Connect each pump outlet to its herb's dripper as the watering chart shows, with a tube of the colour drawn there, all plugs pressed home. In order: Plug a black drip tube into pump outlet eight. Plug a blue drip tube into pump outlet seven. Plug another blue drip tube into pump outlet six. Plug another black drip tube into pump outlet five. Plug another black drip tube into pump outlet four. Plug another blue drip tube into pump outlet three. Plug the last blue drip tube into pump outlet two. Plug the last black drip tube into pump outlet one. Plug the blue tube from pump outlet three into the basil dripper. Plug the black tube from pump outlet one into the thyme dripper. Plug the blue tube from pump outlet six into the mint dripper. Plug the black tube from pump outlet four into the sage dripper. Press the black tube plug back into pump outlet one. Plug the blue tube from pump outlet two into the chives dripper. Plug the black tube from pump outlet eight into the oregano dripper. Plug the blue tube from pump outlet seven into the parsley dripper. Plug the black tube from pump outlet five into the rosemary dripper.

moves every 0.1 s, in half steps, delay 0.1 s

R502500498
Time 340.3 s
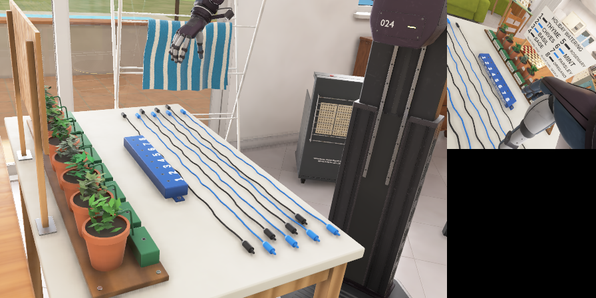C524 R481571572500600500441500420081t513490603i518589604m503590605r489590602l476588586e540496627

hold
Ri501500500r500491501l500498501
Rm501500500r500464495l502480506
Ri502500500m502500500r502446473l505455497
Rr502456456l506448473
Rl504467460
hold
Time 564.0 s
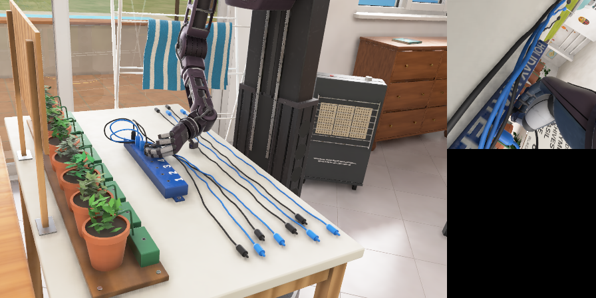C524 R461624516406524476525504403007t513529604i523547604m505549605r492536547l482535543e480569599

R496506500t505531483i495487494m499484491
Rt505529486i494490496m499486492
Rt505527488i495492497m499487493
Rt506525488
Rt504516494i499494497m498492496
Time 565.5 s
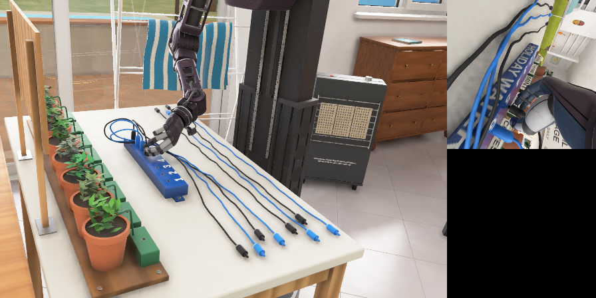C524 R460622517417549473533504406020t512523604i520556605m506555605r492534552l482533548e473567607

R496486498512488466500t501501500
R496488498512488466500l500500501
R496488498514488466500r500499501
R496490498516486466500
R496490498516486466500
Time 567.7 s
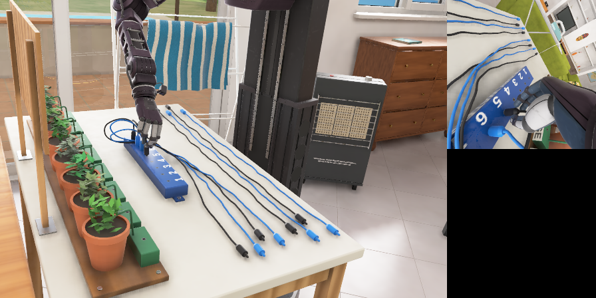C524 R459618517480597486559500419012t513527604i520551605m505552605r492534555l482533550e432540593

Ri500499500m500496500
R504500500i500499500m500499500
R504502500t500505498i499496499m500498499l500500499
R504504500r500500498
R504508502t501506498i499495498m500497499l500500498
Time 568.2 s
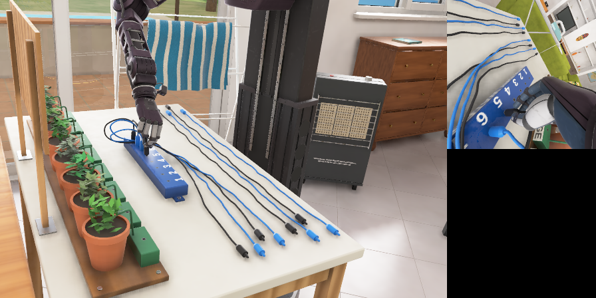C524 R459618517480597486559500419006t513530604i520548606m505548605r492534555l482533550e433541594

R504510502t501507498i500495498r500500498
R502512502t501508498m500496499r500500498l501501498
R500514502t502509497m500496498
R502516502t502510497i499495499m500495498r500501498l500501499
R504516502t503511496m500494497l500500499
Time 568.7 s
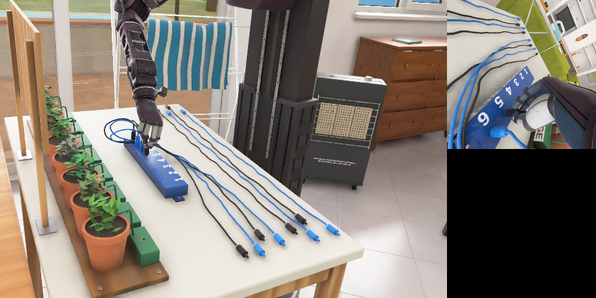C524 R459619517480597485559500420004t512531603i520546605m505548605r492534552l483534547e433541593

R504514500t503512496i498494498m500493497
Rt504513496
R500512498t504514495i498493497m500492496
R500508500t504515495m500491496
Rt505516494i498492497m499490495
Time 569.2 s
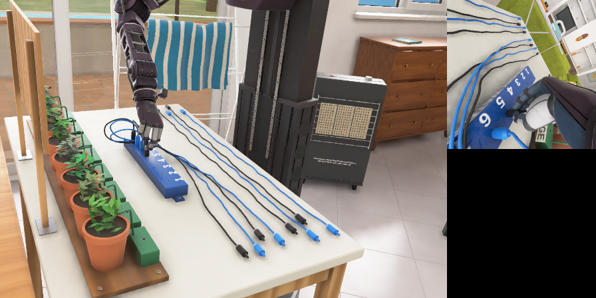C524 R459620517480597485559500420004t512531603i520546605m505549605r492534551l482534546e434542593

hold
Rt505518493i498490496m499489494r499501499l500500499
Rt505518492m500488494l500501499
Rt505519492i497490496r500501498
R500506500t503510496i498496498m500493497r500500499
R500502500t500499500i500501500m499500500r500499501l500499501
R502500498t500497500i500503500m500502500
Rt500495500i500505500m500504500
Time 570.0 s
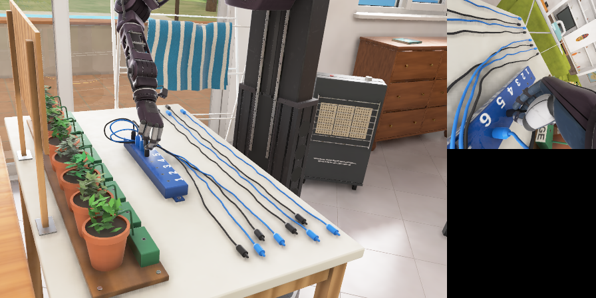C524 R459620517480597485559500420004t512532603i520546605m504550605r492535550l482534546e433542593

R508494502t500495500i500505500m500505500
R518484512
R530468526502498500500t500498501i500504500m500501500r500500501l501500501
R538452540508494498500t501498501m501500500r500500502
R534436554514490496500t501498501i500503500m501500500r500500503l501499502
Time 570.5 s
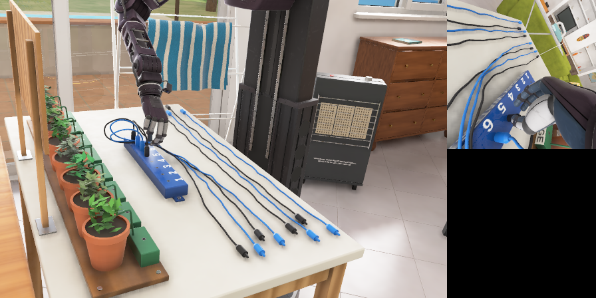C524 R463616520480597486560501420015t512526604i520553605m504554605r492534551l482533547e433542597

R515428566520484492500r500500502l500499502
R499438578524480490500r500500502
R489460588528476488500t500499500l500500501
R485482592528474486500l500500501
R485496586526472484500m501500500r500500501
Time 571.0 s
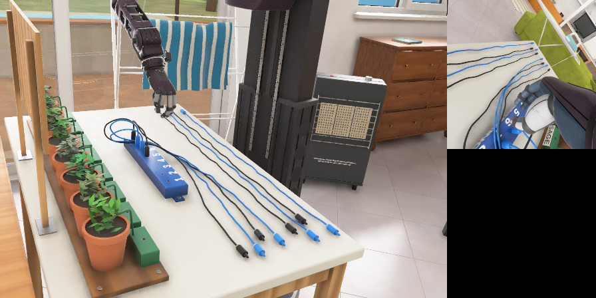C524 R465602542489599504574510434018t513524604i520555605m505554605r492534554l482532549e423525605

R487504580522470484500
R487508574520468484500
R489510570516466484500
R489510568512464484500
R491510564508464486500
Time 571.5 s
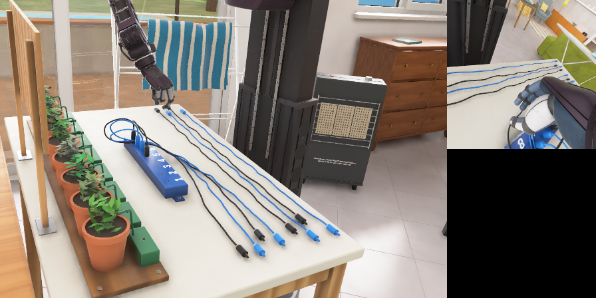C524 R462604560499599516589508456019t512524604i520555605m506554605r492534555l482532550e421520609

R491508564506464488500
R493508564504462488500
R493508564502462490500
R494510562500462490500
R493510564498462492500e502494516
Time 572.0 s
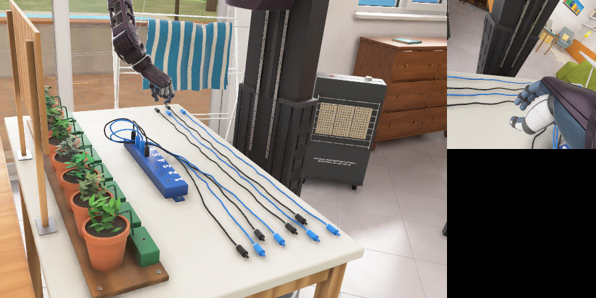C524 R460606576503598520599500487019t512524604i520555605m506554605r492534555l482532550e422520614

R495510570498462494500
R495510572496462494500
R495512580496460494500
R493512588496460496500
R491520594496462498500
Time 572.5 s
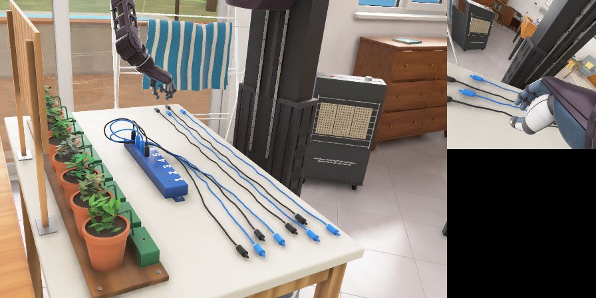C524 R458609597502599517597494524019t512524604i520555605m506554605r492534555l482532550e424518622

R489530600496464498500
R485540592496470500500
R483546578496476500500
R486546556498482500500e504514498
R490540534
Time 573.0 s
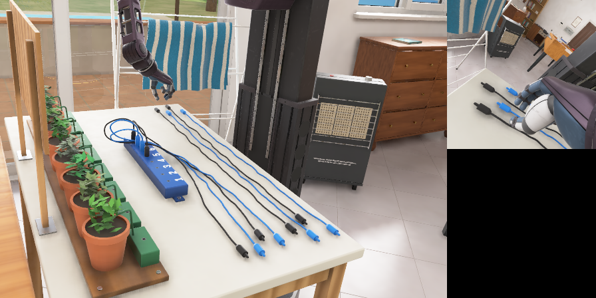C524 R454619618500599513588494547019t512524604i520555605m506554605r492534555l482532550e426519628

R492526518500496502500
R498512508
hold
R502500498500500500500
hold
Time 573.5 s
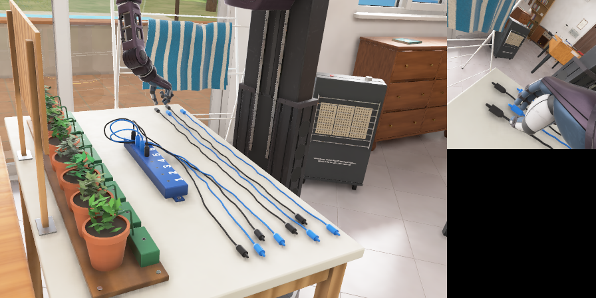C524 R453623621499599513587494548019t512524604i520555605m506554605r492534555l482532550e427521627

R500498498
R500500500
R496506510
R490516522
R486524530
R486532530498500500500
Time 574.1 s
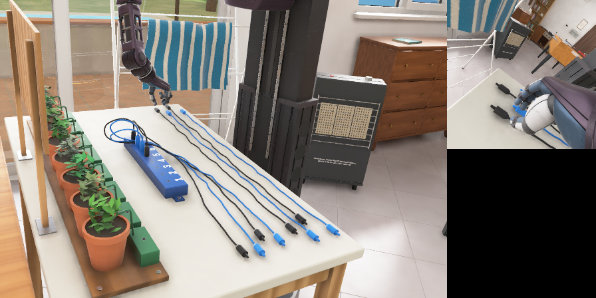C524 R452625624500599513587494548019t512524604i520555605m506554605r492534555l482532550e427522627

R492534518
R498532508
R500524500
R500516500
hold
